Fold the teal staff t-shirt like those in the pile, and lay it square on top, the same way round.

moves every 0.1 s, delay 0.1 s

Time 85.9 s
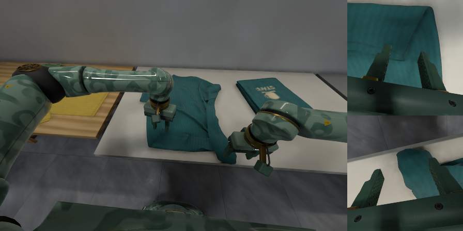C552 R557603286500600500400500508071e625543264 L486606314495599484404500528043e418542307

hold
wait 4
R503499499501501503497 L500501501
R507499498502502506500 L501502502500500500503
R511499496502503510496 L502504503
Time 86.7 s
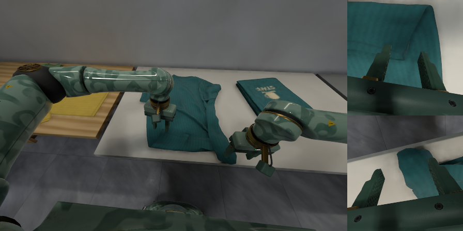C552 R558603285497600501400497509068e626543263 L487606314495599483404500528043e419542307

R513500495503503513495 L502506503
R512500495503504514500 L502506503
R511499495503504514497 L502506503
R509499496503504513500 L502505503
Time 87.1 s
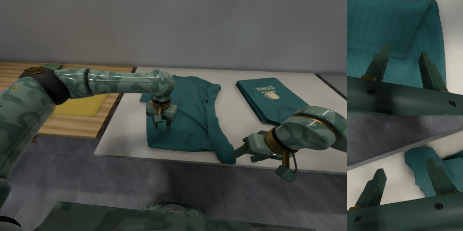C552 R563603284479598505403478513060e634542245 L487609316495598483404500528046e420544307

R508498498503504513497 L502505502500500500503
R505498499503504514500 L501505502
R503499499503504514497 L501505501
R501499499503504514500 L501505501
